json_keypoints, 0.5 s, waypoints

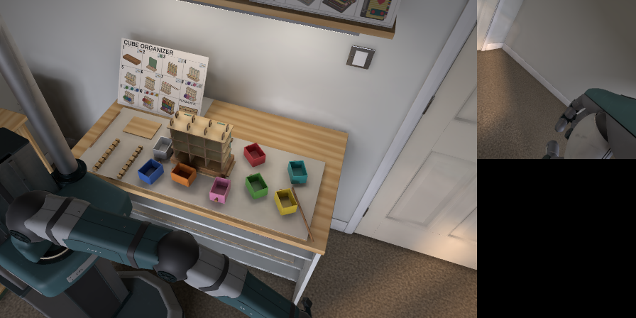R 798 171 29, 6 5 -100, 99 16 6, 8, tips 18 31 106, 18 64 108, 7 43 74. Base. Camera 634 -148 1108, -29 58 -76, 88 47 3
{"arm": {"points": [791.0, 165.4, 148.3, 783.9, 168.9, 27.7, 811.4, 173.3, 29.5], "thumb": [17.8, 30.6, 106.1], "index": [18.0, 63.5, 107.7], "middle": [6.5, 43.3, 74.2]}, "base": [0.0, 0.0, 0.000]}

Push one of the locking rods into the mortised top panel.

{"arm": {"points": [791.9, 163.8, 148.5, 784.7, 167.2, 28.0, 812.4, 171.6, 29.7], "thumb": [17.7, 30.6, 106.1], "index": [18.0, 63.4, 107.7], "middle": [6.5, 43.3, 73.7]}, "base": [-53.3, -4.5, 0.174]}
